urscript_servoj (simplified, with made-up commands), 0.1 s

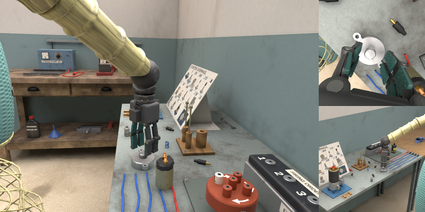R joints 168 60 -6 121 -72 -59 13, 546 -508 70, 0 0 -100, 25 -97 0, 52. Torso joints 565. Base. Camera 243 -1064 392, 52 81 -29, 85 -53 3
servoj([2.9278, 1.0430, -0.1047, 2.1167, -1.2594, -1.0335, 0.2334])
rq_move(136)
set_torso([0.565])
set_base([0.000, 0.000, 0.0000])

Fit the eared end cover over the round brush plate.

servoj([2.8949, 1.0443, -0.1028, 2.1244, -1.2823, -1.0054, 0.2522])
set_torso([0.564])
